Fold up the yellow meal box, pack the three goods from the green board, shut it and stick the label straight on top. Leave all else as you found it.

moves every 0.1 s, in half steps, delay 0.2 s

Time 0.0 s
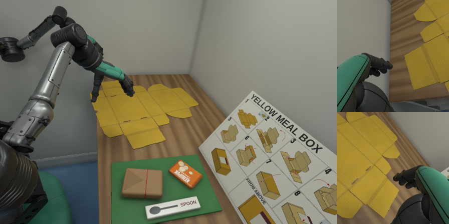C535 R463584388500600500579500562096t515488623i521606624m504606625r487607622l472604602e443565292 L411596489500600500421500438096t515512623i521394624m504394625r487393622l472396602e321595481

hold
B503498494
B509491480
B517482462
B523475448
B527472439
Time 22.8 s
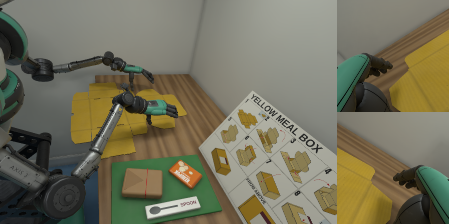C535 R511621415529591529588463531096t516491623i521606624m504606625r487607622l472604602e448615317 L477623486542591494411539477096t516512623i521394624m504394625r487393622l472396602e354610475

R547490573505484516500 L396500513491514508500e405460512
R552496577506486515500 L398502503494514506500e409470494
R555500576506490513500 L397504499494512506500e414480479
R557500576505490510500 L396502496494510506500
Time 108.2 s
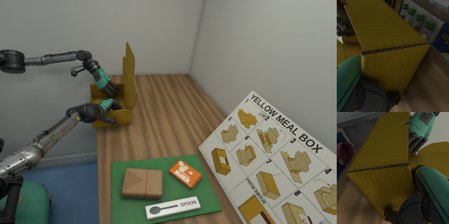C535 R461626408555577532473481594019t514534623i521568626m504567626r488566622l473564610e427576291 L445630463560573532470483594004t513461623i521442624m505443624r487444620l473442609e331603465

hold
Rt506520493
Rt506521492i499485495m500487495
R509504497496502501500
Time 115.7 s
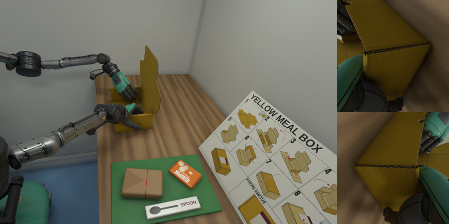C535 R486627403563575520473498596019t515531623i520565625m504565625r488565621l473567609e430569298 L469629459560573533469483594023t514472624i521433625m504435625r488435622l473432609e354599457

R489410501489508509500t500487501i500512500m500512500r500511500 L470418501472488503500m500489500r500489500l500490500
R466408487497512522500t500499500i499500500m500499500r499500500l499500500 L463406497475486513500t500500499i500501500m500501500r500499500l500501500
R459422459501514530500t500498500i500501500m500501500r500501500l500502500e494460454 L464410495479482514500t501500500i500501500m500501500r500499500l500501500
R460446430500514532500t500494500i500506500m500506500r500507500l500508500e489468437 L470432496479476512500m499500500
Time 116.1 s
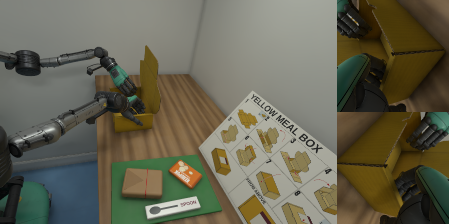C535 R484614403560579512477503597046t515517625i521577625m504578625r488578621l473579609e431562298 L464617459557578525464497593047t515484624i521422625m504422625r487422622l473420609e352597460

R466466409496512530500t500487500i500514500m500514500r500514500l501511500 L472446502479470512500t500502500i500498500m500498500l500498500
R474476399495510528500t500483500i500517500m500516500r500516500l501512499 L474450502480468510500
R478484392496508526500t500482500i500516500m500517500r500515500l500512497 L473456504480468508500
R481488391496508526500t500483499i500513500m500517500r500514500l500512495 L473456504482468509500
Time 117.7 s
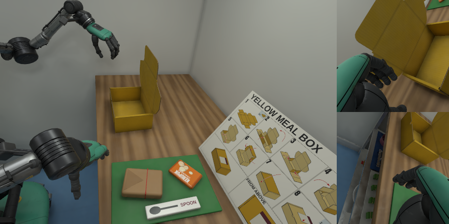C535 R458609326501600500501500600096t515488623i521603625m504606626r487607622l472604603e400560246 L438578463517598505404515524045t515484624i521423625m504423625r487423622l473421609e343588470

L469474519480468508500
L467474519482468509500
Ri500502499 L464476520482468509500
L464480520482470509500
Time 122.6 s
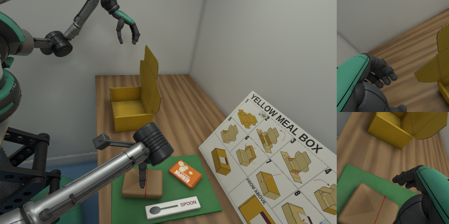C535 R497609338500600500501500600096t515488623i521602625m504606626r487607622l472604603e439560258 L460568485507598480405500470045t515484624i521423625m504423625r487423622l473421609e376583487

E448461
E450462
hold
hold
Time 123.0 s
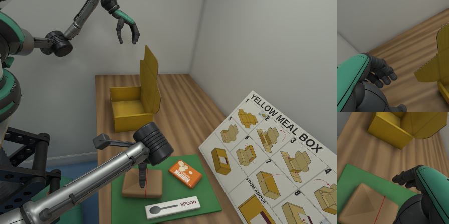C535 R497609338500600500501500600096t515488623i521602625m504606626r487607622l472604603e439560258 L460568485507598480405500470045t515484624i521423625m504423625r487423622l473421609e376583487

hold
hold
hold
hold
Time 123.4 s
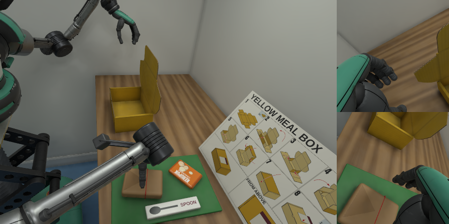C535 R497609338500600500501500600096t515488623i521602625m504606626r487607622l472604603e439560258 L460568485507598480405500470045t515484624i521423625m504423625r487423622l473421609e376583487

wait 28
R498530498500498500500
R496558496
R496568496500498500500
R498558498
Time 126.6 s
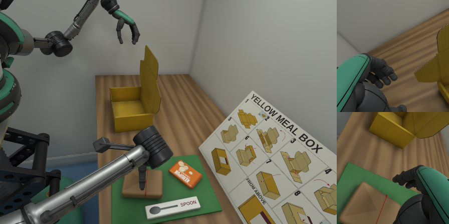C535 R497615338500600500500500600096t515488623i521603625m504606626r487607622l472604603e439561258 L460568485507598480405500470045t515484624i521423625m504423625r487423622l473421609e376583487

R498548500
R498540502
R498524500
hold
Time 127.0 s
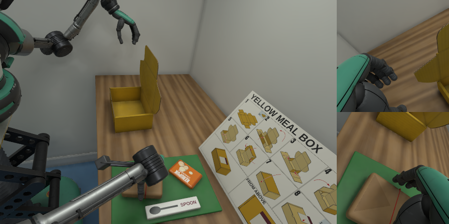C535 R496625338500600500500500600096t515488623i521603625m504606626r487607622l472604603e439563259 L460568485507598480405500470045t515484624i521423625m504423625r487423622l473421609e376583487

hold
Rt500508502i500501500m500497500r500497500l500497501
Rt500510502m500492500r500491500l500493504
Rm500489500r500489500
Rt500501500i500499500m500495500r500494500l500498501
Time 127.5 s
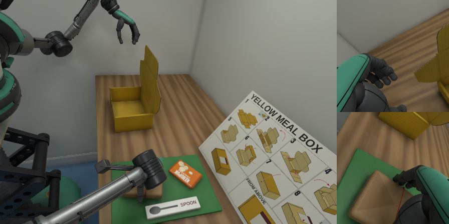C535 R496627338500600500500500600096t515490623i521604625m504605626r487606622l472602603e439563259 L460568485507598480405500470045t515484624i521423625m504423625r487423622l473421609e376583487

Rt500509502i500493502m500501500r500499500l500501500
Rt501521502i500489503m500500501r500499500
Rt501529501i500486503m500497500r500498500
Rm500494500r500496501
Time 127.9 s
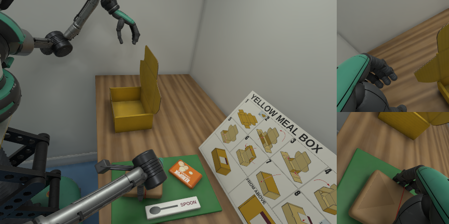C535 R496627338500600500500500600090t515496625i521601625m504600626r487599622l472597606e439563259 L460568485507598480405500470045t515484624i521423625m504423625r487423622l473421609e376583487

Rt500525500i500484503m500493500
hold
Ri499486503
R500494500
R500466500
R500434504500498500500
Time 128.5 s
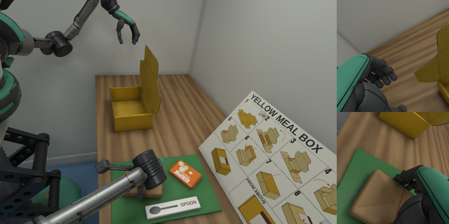C535 R496627338500600500500500600087t515499625i521602626m504599626r487599622l472596606e439563259 L460568485507598480405500470045t515484624i521423625m504423625r487423622l473421609e376583487

R496416518500492500500
R490414537500484500500
R480430564500480500500
R474450588500480500500e547488539
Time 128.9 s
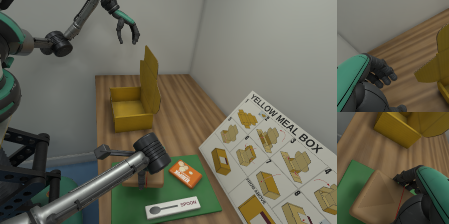C535 R495612341500600500494500600087t515499625i520602626m504599626r487599622l472596606e441561260 L460567485507598480405500470045t515484624i521423625m504423625r487423622l473421609e376582487

R471468600500480500500t499525500i500485503r501496500
R470476604500480500500
R468486603500484500500
R470490604502486500500e552494567
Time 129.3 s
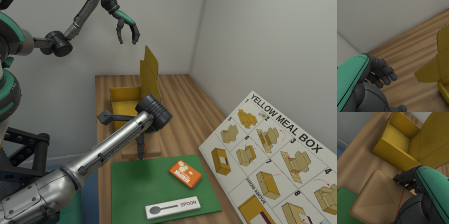C535 R490604361500600500479500598087t515499625i521601626m504599626r487599622l472596606e451560270 L460568485506598480405500470045t515484624i521423625m504423625r487423622l473421609e376582487

R474496604502490500500e548492571
R476498606e545494577
R476498606500496500500e541494582
R476500606e536496586
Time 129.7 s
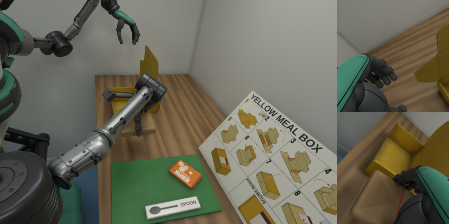C535 R485603380500600500472500596086t514499625i521601626m504599626r488599622l472596606e460559281 L460568485506598480405500470045t515484624i521423625m504423625r487423622l473421609e376583487

R478498606502498498500e530496587
R476500606502498498500e524498589
R476502604502498498500e518496592
R474504604e511496593
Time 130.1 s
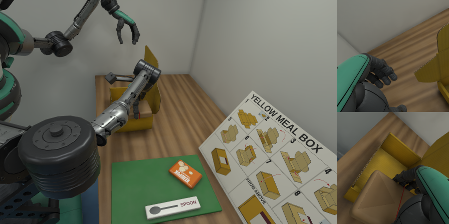C535 R480604403500600499470501595086t514499625i521601626m504599626r488599622l472597606e467558299 L460568485506598480405500470045t515484624i521423625m504423625r487423622l473421609e376583487

R472510604e505500595
R475510596e500504588
R484506561e497502556
R494502522
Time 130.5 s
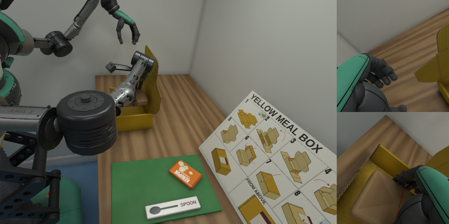C535 R474606428500600499469501595086t514499625i521601626m504599626r488599622l472597606e470557324 L460568485506598480405500470045t515484624i521423625m504423625r487423622l473421609e376583487

hold
hold
Rt501525500i499487502m501494500r500495501l500501500
hold
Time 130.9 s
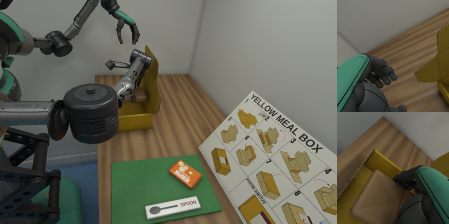C535 R473606430500600500470500595086t514499625i521601626m504599626r488599622l472597606e470558326 L460568485507598480405500470045t515484624i521423625m504423625r487423622l473421609e376582487

hold
R502496500
hold
hold
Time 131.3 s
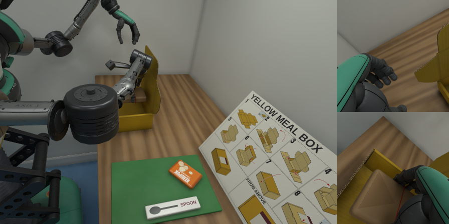C535 R474606430500600500470500595086t515499625i521600626m504599626r487599622l472597606e470558326 L460568485507598480405500470045t515484624i521423625m504423625r487423622l473421609e376582487

hold
R496532500
R492566501
R492580499
R498570500e500528504
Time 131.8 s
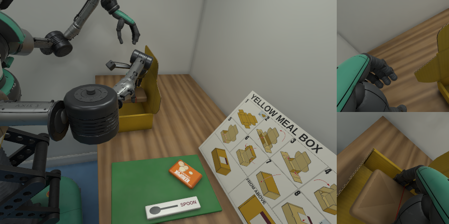C535 R474608431500600500470500595086t515499625i521600626m504599626r487599622l472597606e470559326 L460567485507598480405500470045t515484624i521423625m504423625r487423622l473421609e376582487

R500558500e500522504
R498548500t500519501i500491502m500495500r500496501e498520504
R498526500t500506501i500497501m500498500r500499500
Rt500499500i500501500m500501500r500501500
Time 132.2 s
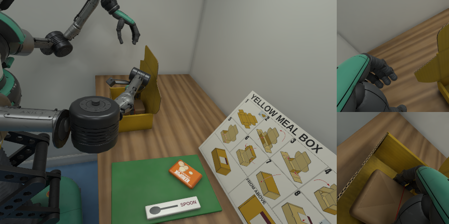C535 R473625431500600500470500595086t515499625i521600626m504599626r487599622l472597606e469567328 L460568485506598480405500470045t515484624i521423625m504423625r487423622l473421609e376583487

Rt500499500l500501499
Rt500499500i500501500m500502500r500502500l500502499
R500500500t500499500i500502499m500503500r500503500l500503499
Rt500498500i500502499m500503500r500503500
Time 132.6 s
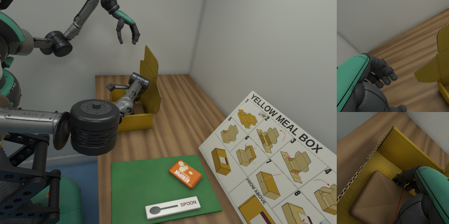C535 R473627431500600500470500595090t515496624i521602625m504600626r487600622l472597606e469567328 L460568485507598480405500470045t515484624i521423625m504423625r487423622l473421609e376582487

Rm500501500
hold
Ri500503499
Ri500504499
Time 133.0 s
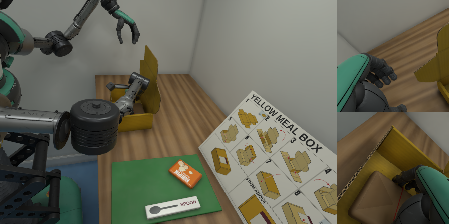C535 R473627431500600500470500595094t515494624i521602625m504603626r487603622l472599605e469567328 L460568485507598480405500470045t515484624i521423625m504423625r487423622l473421609e376582487

hold
hold
Rt500498500i500499501l500502499
Rt500497500i500498501l500503499
R500490500r500501500
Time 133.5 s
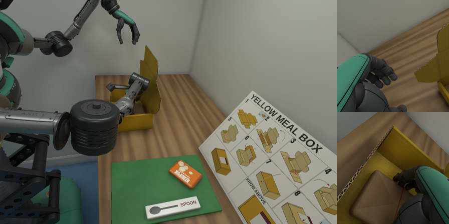C535 R473628431500600500470500595096t515493624i521605624m504603626r487603622l472600605e469567328 L460568485507598480405500470045t515484624i521423625m504423625r487423622l473421609e376582487

R500454500m500501500
R500414496t500497499i500502499m500503499r500503500l499504498
R504400478m500503500r500503500e504452474
R506412454e504456454
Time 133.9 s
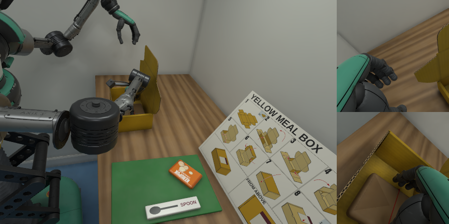C535 R473619431500600500470500595096t515490624i521603625m504604625r487605622l472601604e470564327 L460568485506598480405500470045t515484624i521423625m504423625r487423622l473421609e376582487

R511436425m500501500e503470430
R515458405t501505501i500495501m500497500r500497500l500498501e496484409
R518478393500508502500m500495500r500495500l501497502e489492399
R516490391500516502500t500504501m500495500e480496392
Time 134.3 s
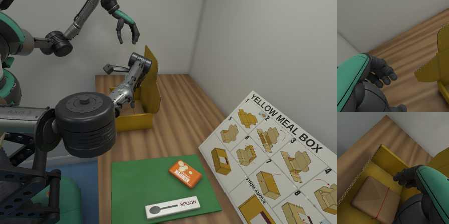C535 R475604417501600501470500595096t515489623i521604624m504605625r487606622l472604603e470557312 L460568485507598480405500470045t515484624i521423625m504423625r487423622l473421609e376583487

R516498389498520502500r500497500l500498501e472500393
R518498389498520500500e463500396
R520500391498520500500e457504402
R526500392498520502500e450504407
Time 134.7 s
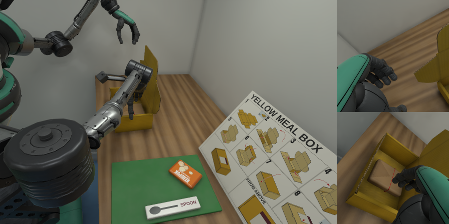C535 R478603394501600501482499598092t515493624i521600625m504601625r487601622l472599605e464556290 L460568485507598480405500470045t515484624i521423625m504423625r487423622l473421609e376583487

R536498395498522502500
R545500402498524502500
R554504419498530500500
R560504435498534500500
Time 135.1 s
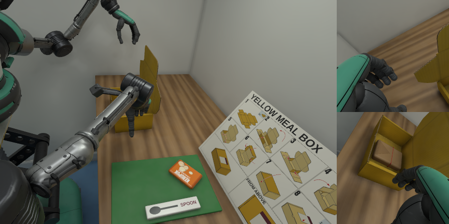C535 R484602374500600501496499600092t515493624i521600625m504600625r487601622l472598606e456557276 L460567485507598480405500470045t515484624i521423625m504423625r487423622l473421609e376582487

R567506448500538500500
R573508455500538500500
R578512459498538500500
R584512464498540500500
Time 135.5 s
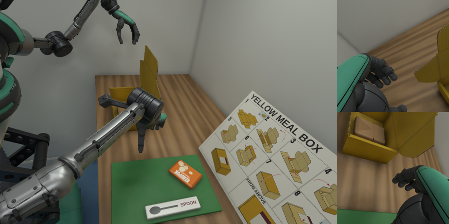C535 R499604360500600501524499597092t515493624i521600625m504600625r487601622l472598606e449559267 L460568485507598480405500470045t515484624i521423625m504423625r487423622l473421609e376583487

R591514470500540498500e513494513
R597516477500538498500
R602518483498538498500
R599518489498534498500
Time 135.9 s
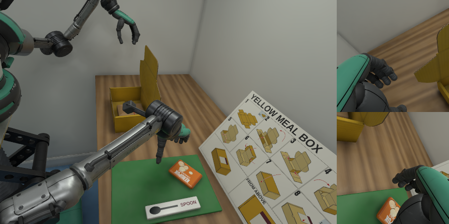C535 R518607353499600501551500586092t515493624i521600625m504600625r487601622l472598606e451558270 L460568485507598480405500470045t515484624i521423625m504423625r487423622l473421609e376583487

R565510494500522498500
hold
hold
R498498502
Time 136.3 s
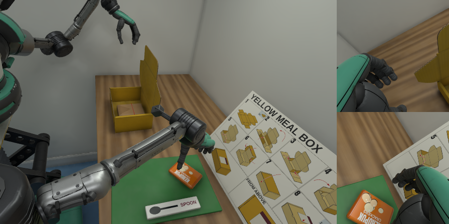C535 R532610351499600500565500576092t515493624i521600625m504600625r487601622l472598606e456559275 L460568485506598480405500470045t515484624i521423625m504423625r487423622l473421609e376583487

R500504502
R500530500
R498556498500502500500
R498568498
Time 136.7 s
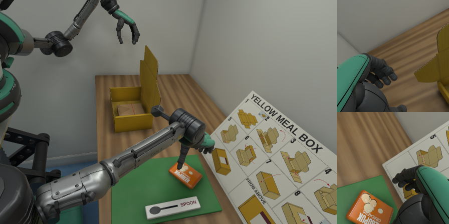C535 R532612351500600500564500576092t515493624i521600625m504600625r487601622l472598606e456559275 L460568485507598480405500470045t515484624i521423625m504423625r487423622l473421609e376583487

R498566500e502512504
R498556500
R498540500
R498524500
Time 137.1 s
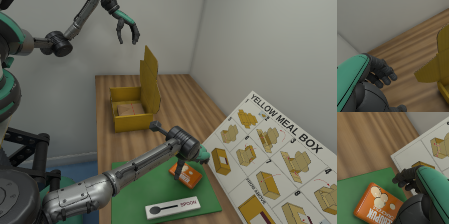C535 R532625351500600500565500576092t515493624i521600625m504600625r487601622l472598606e456562276 L460567485507598480405500470045t515484624i521423625m504423625r487423622l473421609e376582487

hold
hold
Rt500503500i500496500m500497500r500498500l500497502
Rt500508500i500491500m500492500r500493500l500492503
Rt500512500i500488500m500488500r500489500l500489503
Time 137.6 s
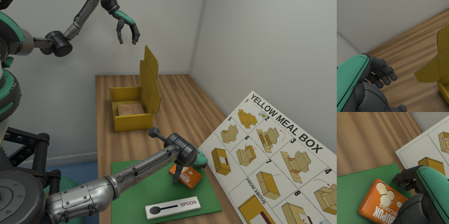C535 R531628351500600500565500576092t515493624i521600625m504600625r487601622l472598606e457564277 L460568485507598480405500470045t515484624i521423625m504423625r487423622l473421609e376582487

Rt500511500i500488500m500488500r500489500l500491502
Rt500510500i500494500m500489500r500489500l500494501
Rt500499500i501500500m500495500r500496500
Rt500504500i500498500m500501500r500495500
